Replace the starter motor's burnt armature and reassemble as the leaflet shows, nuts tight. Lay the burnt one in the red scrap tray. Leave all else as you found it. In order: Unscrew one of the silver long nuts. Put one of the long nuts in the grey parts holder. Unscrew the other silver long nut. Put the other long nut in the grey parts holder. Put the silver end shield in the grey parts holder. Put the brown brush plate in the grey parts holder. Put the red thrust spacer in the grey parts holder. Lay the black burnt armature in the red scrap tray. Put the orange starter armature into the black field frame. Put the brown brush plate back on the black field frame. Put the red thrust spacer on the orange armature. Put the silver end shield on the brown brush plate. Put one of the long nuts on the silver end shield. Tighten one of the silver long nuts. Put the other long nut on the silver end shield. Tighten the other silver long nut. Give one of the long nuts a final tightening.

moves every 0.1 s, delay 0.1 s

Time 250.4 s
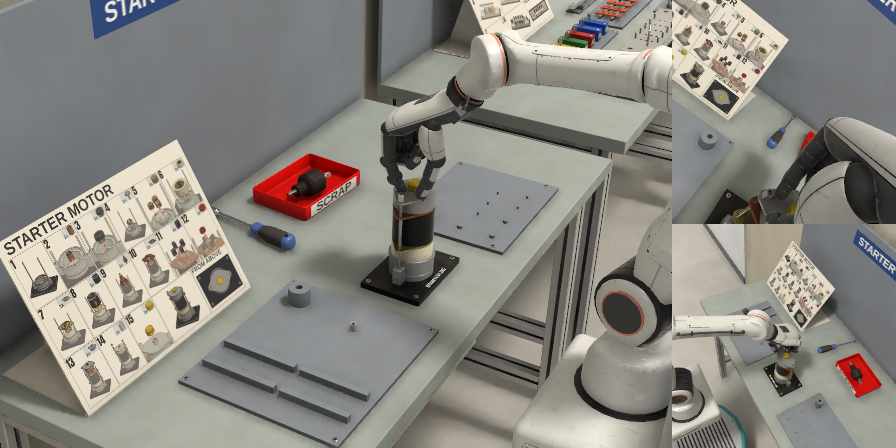C531 R533721657500600500414500551005t521547676i522584677m509562606r486557594l469555585e638645574

R500499477i499502501
R514499485i500501500
R514499499
R507500510
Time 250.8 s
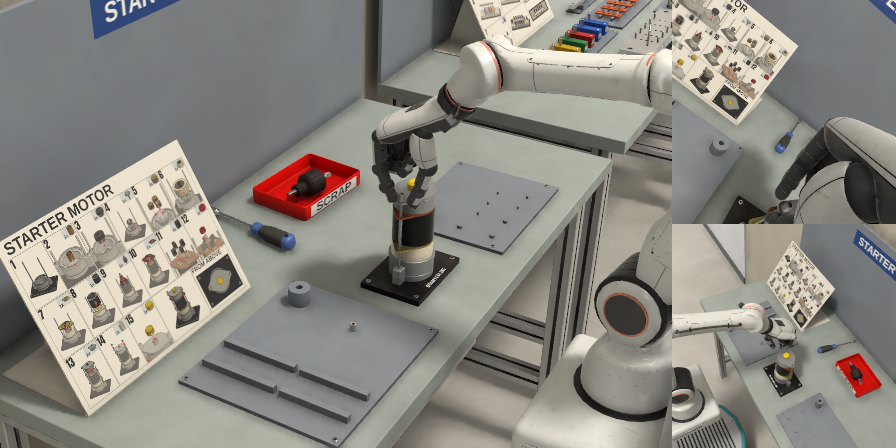C531 R533721650500600501414500551006t521547676i522586678m509562606r486557594l469555585e643647571

R504500515
R507500516i498502500
R512500516
R514500518i497505501
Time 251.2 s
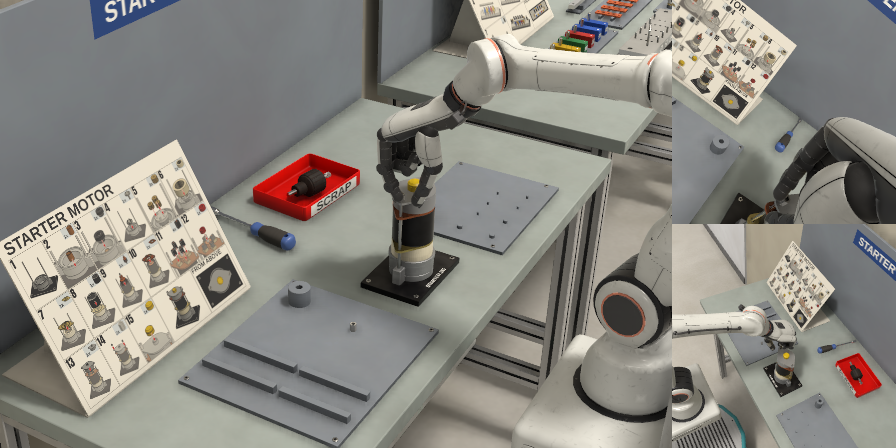C531 R534721651499600498414500550004t521547676i525583678m509562606r486557594l469555585e641647571

R505500522
R495501527
R495501521i496498499
Ri499498499
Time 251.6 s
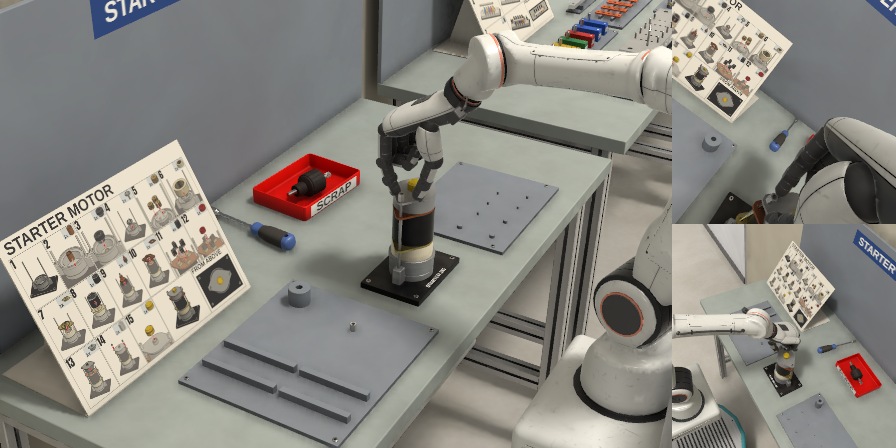C531 R534720658500600500413500550007t521547676i522589679m509562606r486557594l469555585e637645573

Ri500498499
hold
Ri500499500
hold
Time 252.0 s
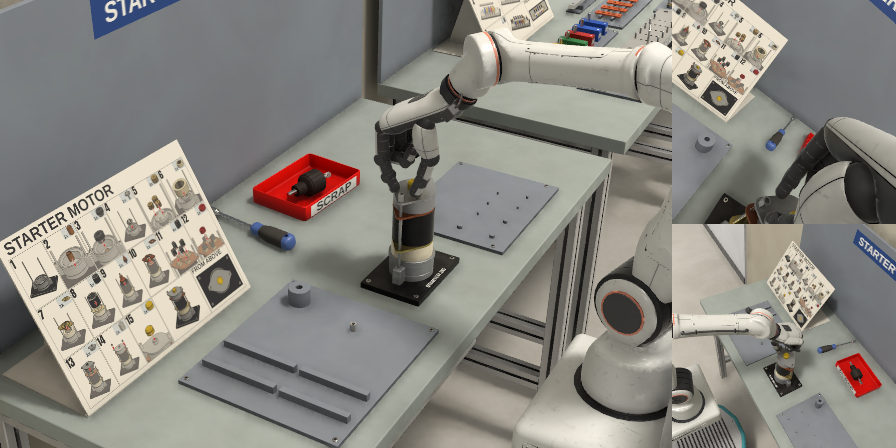C531 R533721659500600500414500551006t521547676i522587678m509562606r486557594l469555585e637645574

hold
R500500500
hold
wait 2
R501489500
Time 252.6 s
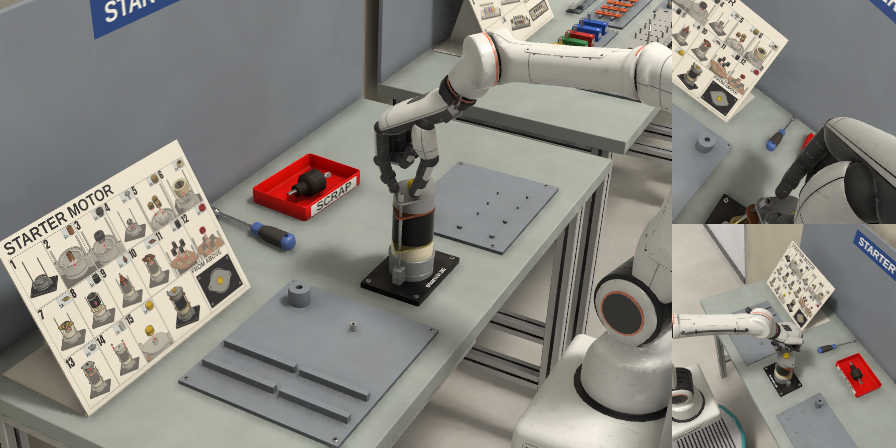C531 R533721659500600500414500551006t521547676i522586678m509562606r486557594l469555585e637645574

R500479498
R494476487
R486479473
R481486462
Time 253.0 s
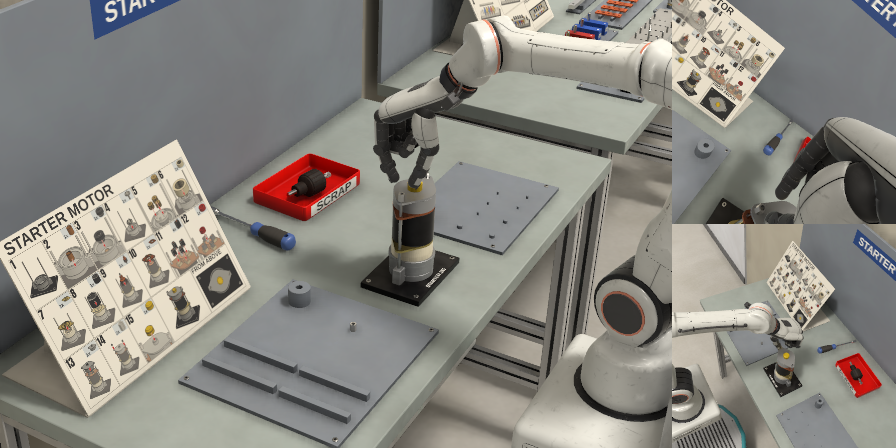C531 R531713655500600500414500551006t521547676i522586678m509562606r486557594l469555585e640646573

R479496457
R478504456
R479510457
R482521462
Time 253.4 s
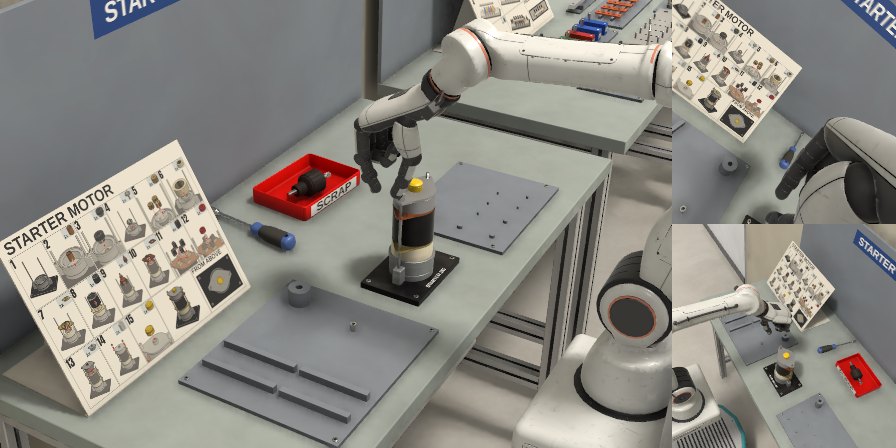C531 R522712636501600501414500552006t521547676i522586678m509562606r486557594l469555585e646646578

R485532469
R488541476
R492547483
R496550490
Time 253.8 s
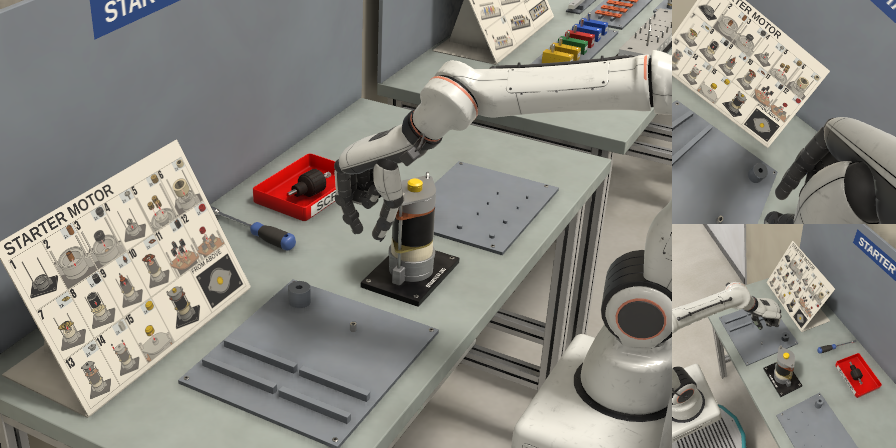C531 R516726623501600501414500551006t521547676i522586678m509562606r486557594l469555585e643645583

R498550494
R500549497
R501544500
R501535501
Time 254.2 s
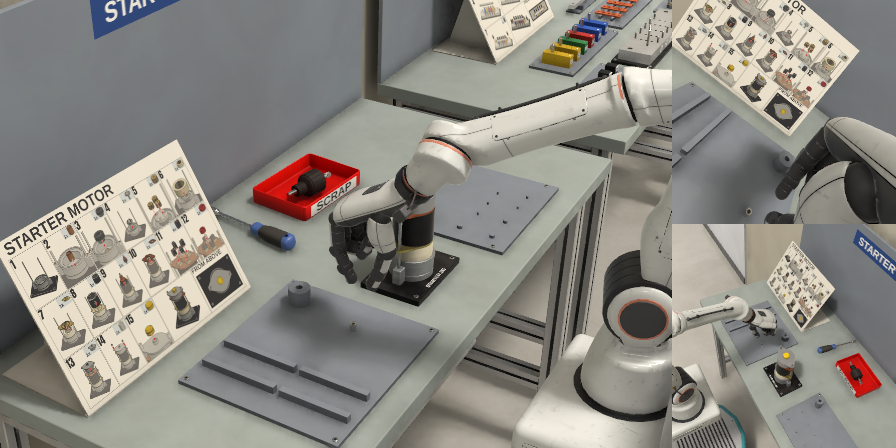C531 R514748620501600500414501551006t521547676i522586678m509562606r486557594l469555585e636644585

R501525501
R502513501
R502504501500500501500
hold
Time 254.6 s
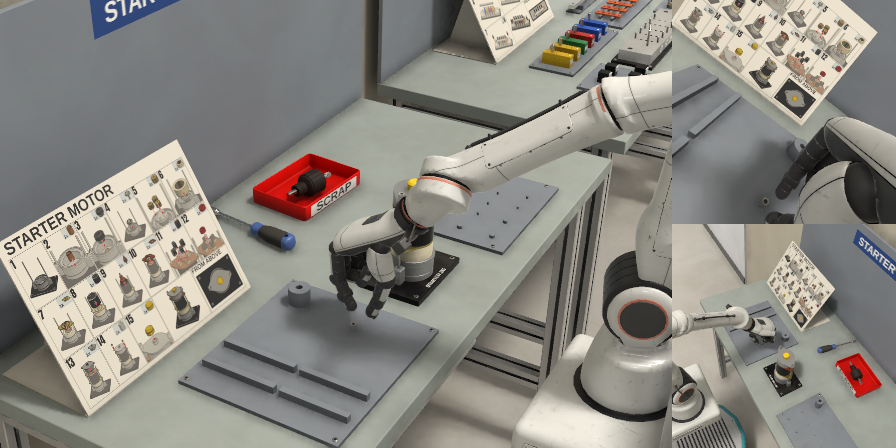C531 R515757620501600500414500551006t521547676i522586678m509562606r486557594l469555585e633643586

hold
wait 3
R501499502
hold
hold
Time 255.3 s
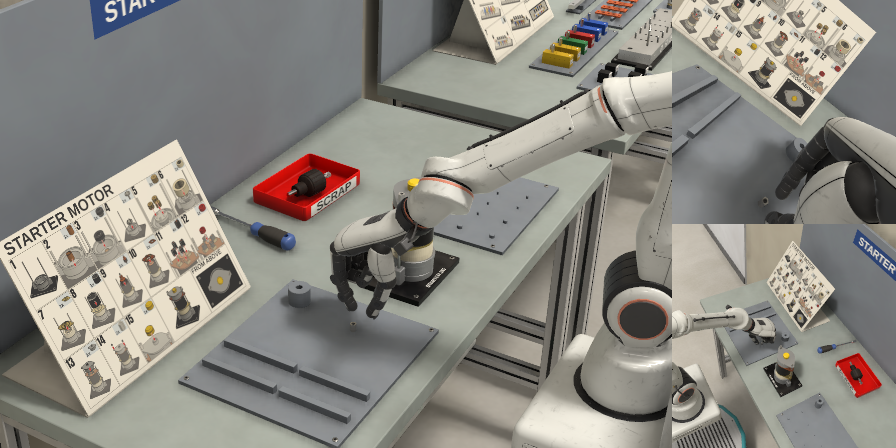C531 R515757621500600500414500551006t521547676i522586678m509562606r486557594l469555585e633643586

hold
R495507500500502500500
R490514499500504500500
R491519499500504500500
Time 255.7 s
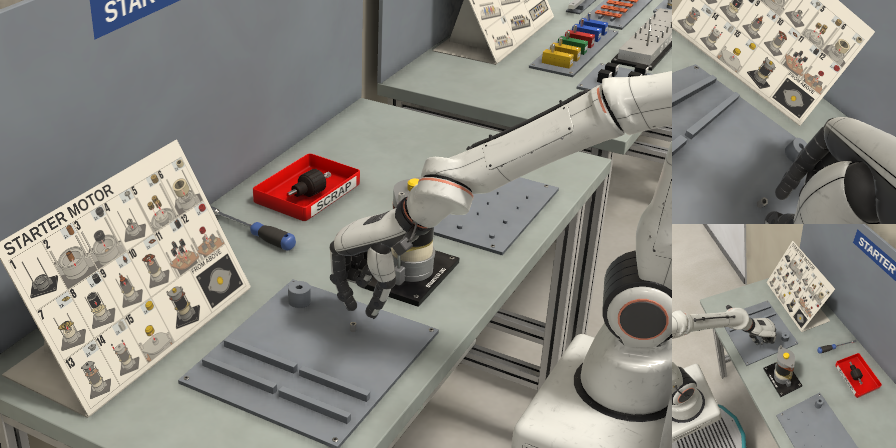C531 R513759621500600500415500553006t521547676i522586678m509562606r486557594l469555585e629643587

R495517499
R499511500
hold
hold
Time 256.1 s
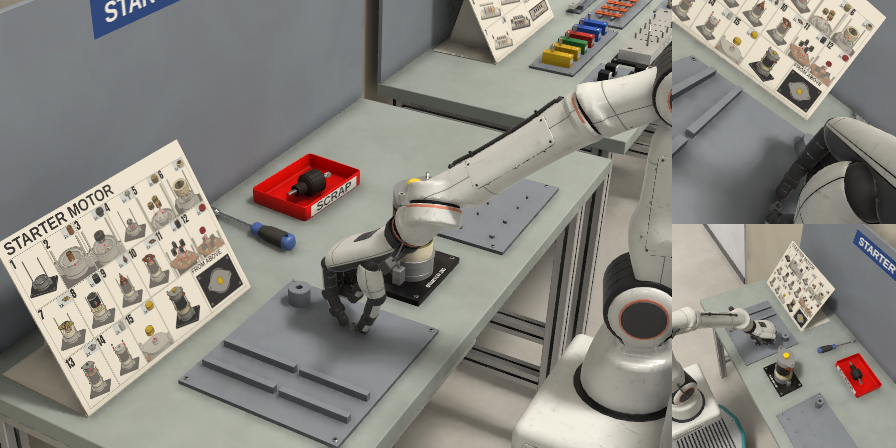C531 R511765621500600500417500555006t521547676i522586678m509562606r486557594l469555585e625643589

R501500500t500502500i500498500
Rt500504500i500496500
Rt500504500
Rt500504500i501495500
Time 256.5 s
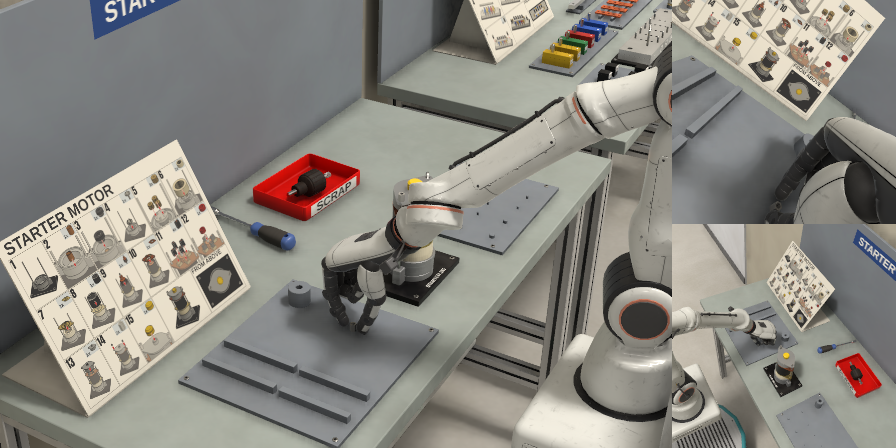C531 R511765621500600500417500555002t521549676i522584678m509562606r486557594l469555585e625643588

Rt500504500i501495500
Rt500504500i501495500
Rt500501499i500498499
Rt501505498i501494497m500500498r500500498l501500498
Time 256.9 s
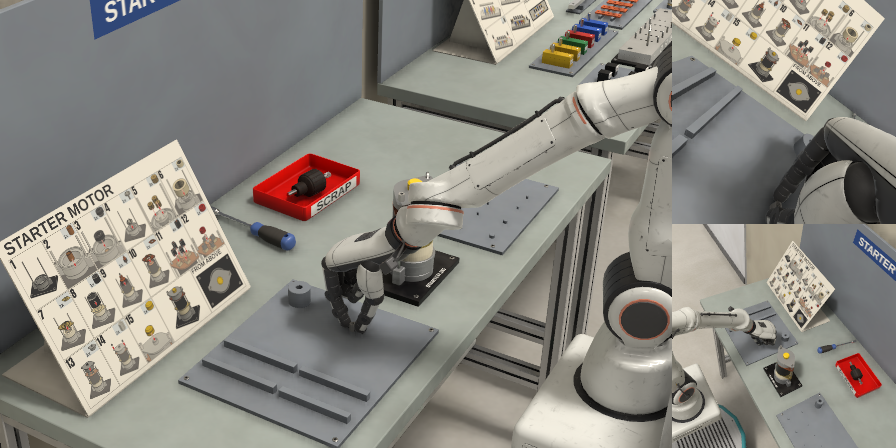C531 R511765621500600500417500555000t521552677i523581679m509562606r486557594l469555585e625643588

Rt501510496i501489496m500499495r500500496l501501496
Rt501512496i502488496r500500496
Rm500500495r500500496l501501496
Rm500500495r500500496l501501497
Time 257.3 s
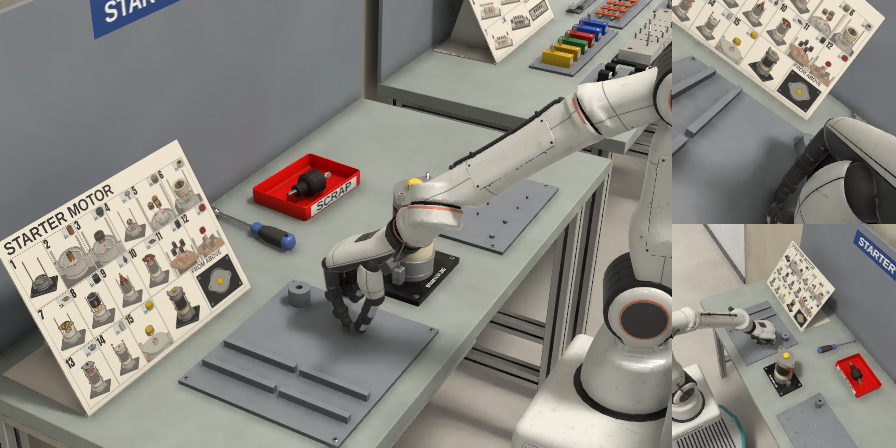C531 R511765620500600500417500555000t521553676i523579678m509561602r486557590l470556581e625643588

R500498501r500500496l501501497
R500489501m500500496r499501496l500501497
R500476501m500500496r499501496l500501497
R501463500
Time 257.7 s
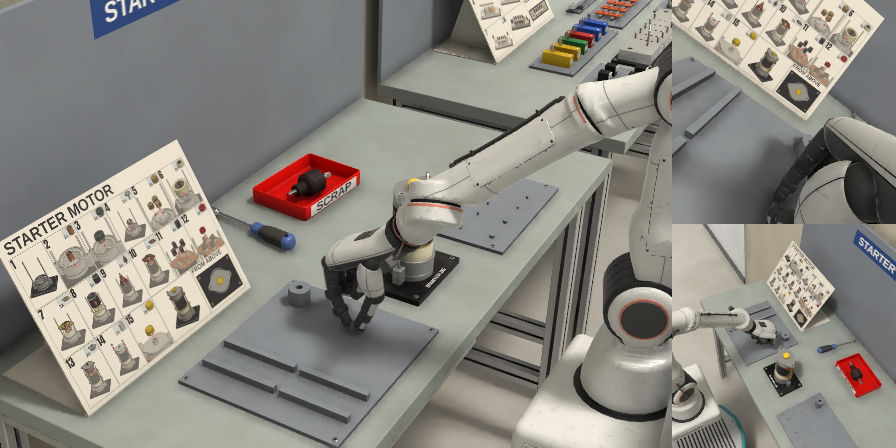C531 R511763621500600500417500555000t521553676i523579678m509562597r486557586l470557577e626643588

R501454500m500500496r500501496l500501497
R501449502m500501496l500501497
R503448504
R505447508t502511497m500501497r499502499
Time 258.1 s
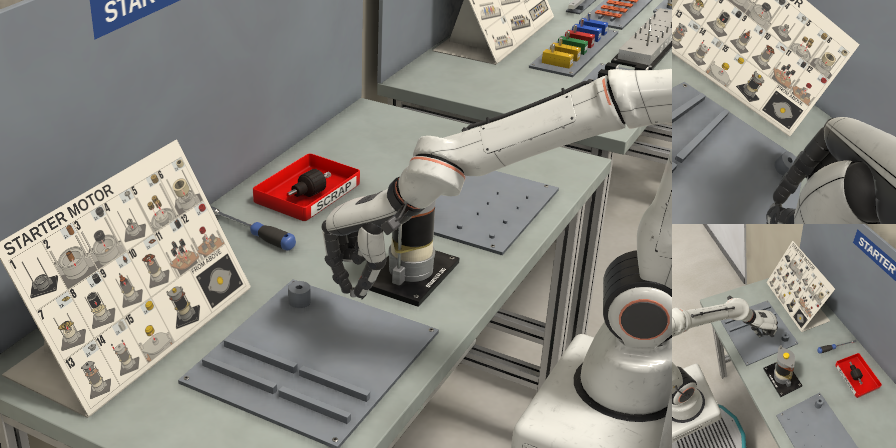C531 R511744621499600500417499555000t521553676i523579678m509562592r486558581l469559574e636644586

R507449512500499499500
R511452519
R516457527500499499500m500501499r500502499
R521465534
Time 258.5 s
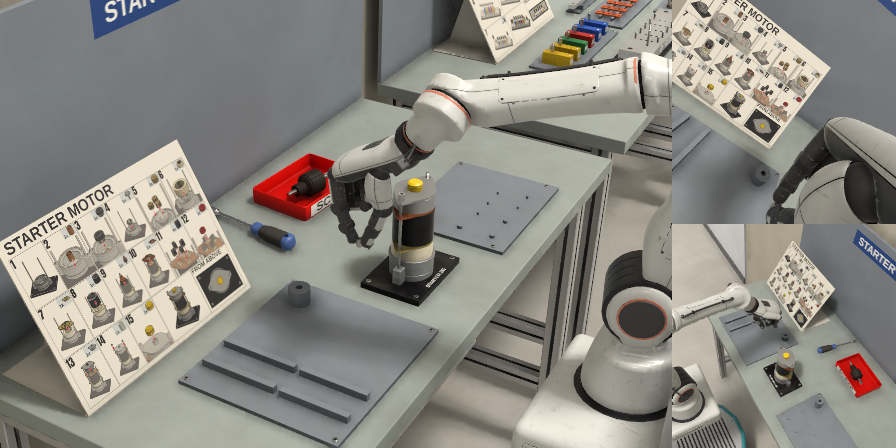C531 R515720627499600500416499555000t522553676i523579678m509563589r485560580l469559573e644646581

R524473540500499499500
R527483544500499499500
R528491545500499499500
R528496546
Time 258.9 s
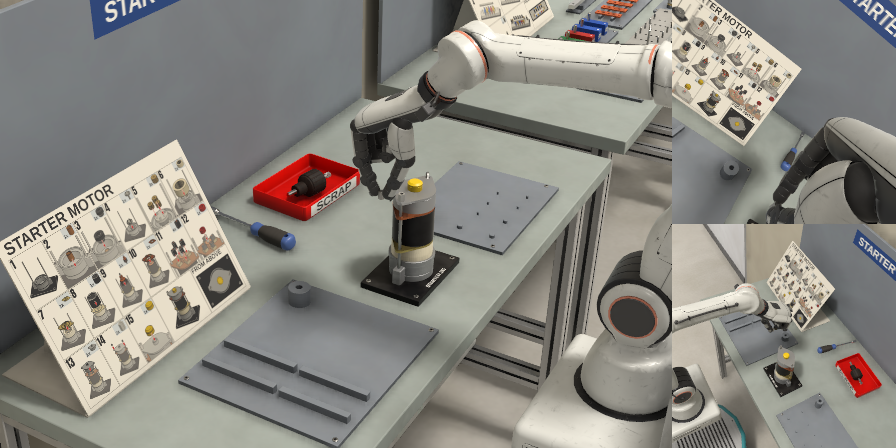C531 R526710644499600499415500553000t522553676i523579678m509564589r486561580l469559573e642646574

R528499547
R529501547501499499500
R528502545
R525507541
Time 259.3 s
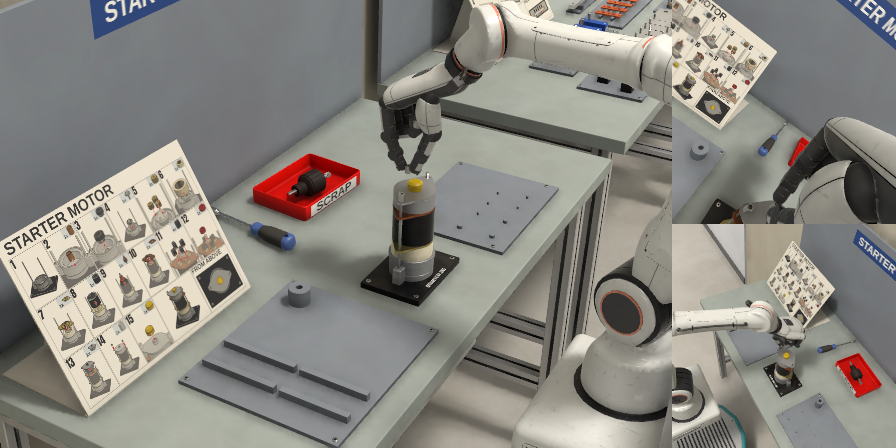C531 R538709665499600499414500551000t522553676i523579678m509564589r486561580l469559573e634645573

R521513534
R513517519
R504518505
R500511499
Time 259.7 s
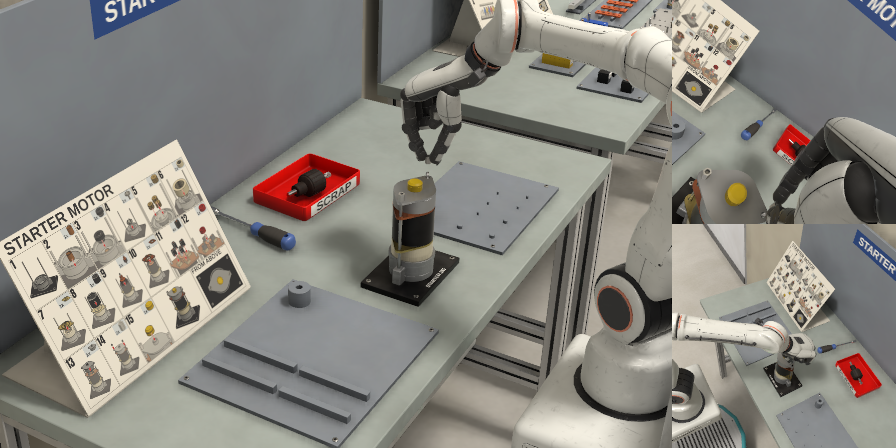C531 R545714676499600499414500551000t522553676i523579678m509564589r486561580l469559573e629644576

R500503499
hold
hold
hold
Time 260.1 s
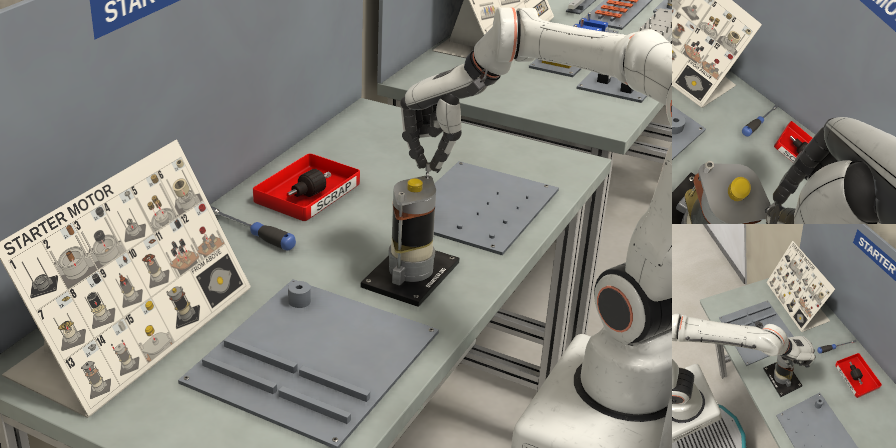C531 R545717676500600500414500552000t522553676i523579678m509564589r486561580l469559573e629644576

hold
R500500499
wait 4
R500501500
R499502500
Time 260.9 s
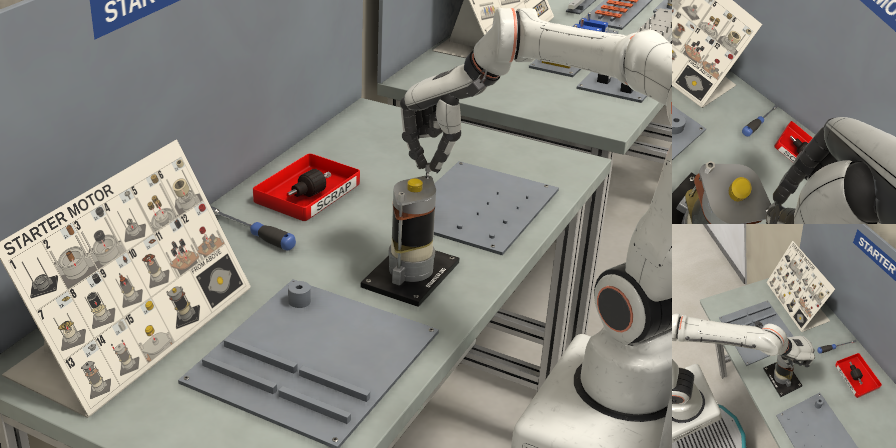C531 R545717676500600500414500552000t522553676i523579678m509564589r486561580l469559573e630644576

R500503500
R500503500
R500503500
R500503500
